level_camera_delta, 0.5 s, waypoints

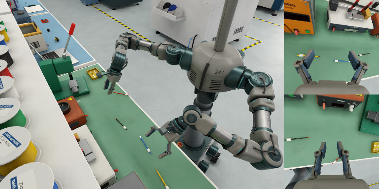R -202 717 848, -38 93 -4, -58 -21 78, 34. L 46 702 453, -67 72 -18, -48 -24 85, 96. Base. Camera 871, 0 67 75, 100 0 0

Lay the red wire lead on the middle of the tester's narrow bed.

R526551607491568502500 L500500500500500500500 B500500500
